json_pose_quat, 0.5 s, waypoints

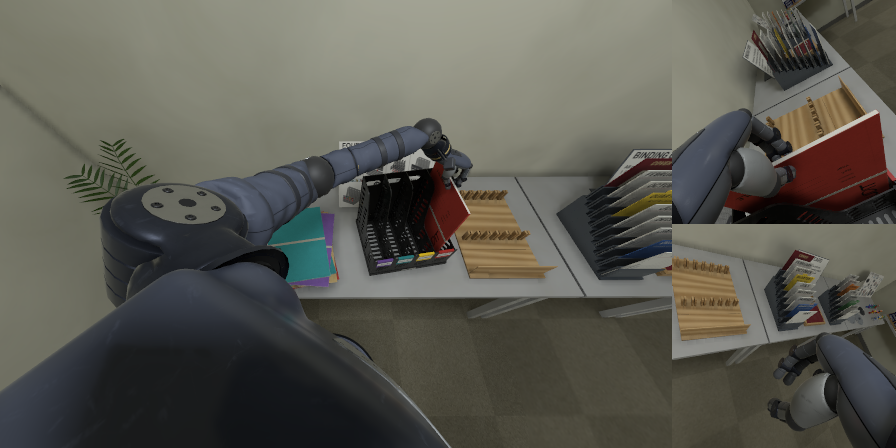R 513 -382 1310, -9 0 -100, 99 -5 -9, 22, tips 15 28 124, 23 65 125, 6 65 125, -10 40 66, -22 39 60. L 702 110 1095, 4 -18 -98, -79 60 -14, 0, tips 14 -39 124, 23 -54 125, 5 -55 125, -10 -43 56, -22 -41 51. Base. Head 43 57. Camera 102 47 1624, 39 37 -84, 68 -73 0
{"right": {"position": [0.513, -0.382, 1.310], "rotation": [0.029, -0.725, -0.688, 0.032], "gripper": 0.022, "thumb": [0.015, 0.028, 0.124], "index": [0.023, 0.065, 0.125], "middle": [0.006, 0.065, 0.125], "ring": [-0.010, 0.040, 0.066], "little": [-0.022, 0.039, 0.060]}, "left": {"position": [0.702, 0.110, 1.095], "rotation": [0.021, 0.437, -0.894, 0.091], "gripper": 0.000, "thumb": [0.014, -0.039, 0.124], "index": [0.023, -0.054, 0.125], "middle": [0.005, -0.055, 0.125], "ring": [-0.010, -0.043, 0.056], "little": [-0.022, -0.041, 0.051]}, "base": [0.000, 0.000, 0.000], "head": [0.750, 1.002]}

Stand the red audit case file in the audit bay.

{"right": {"little": [-0.021, 0.039, 0.059]}, "left": {"position": [0.701, 0.111, 1.077], "gripper": 0.001, "thumb": [0.014, -0.038, 0.124], "index": [0.023, -0.056, 0.125], "middle": [0.005, -0.057, 0.125], "ring": [-0.010, -0.043, 0.055], "little": [-0.021, -0.041, 0.051]}}
